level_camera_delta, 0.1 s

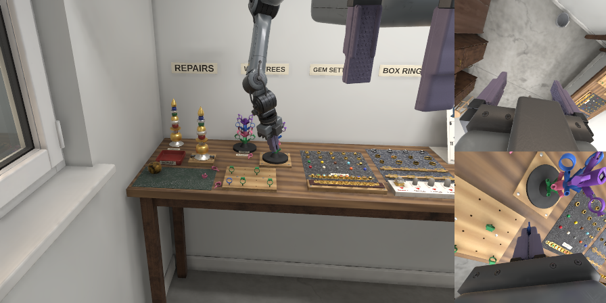R 182 527 1267, 24 95 22, 72 -32 61, 6. L 148 67 314, 0 100 0, -25 0 97, 94. Base. Camera 628, 0 39 92, 100 1 0

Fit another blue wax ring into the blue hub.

R506480516515522512501 L500500500 B500500500
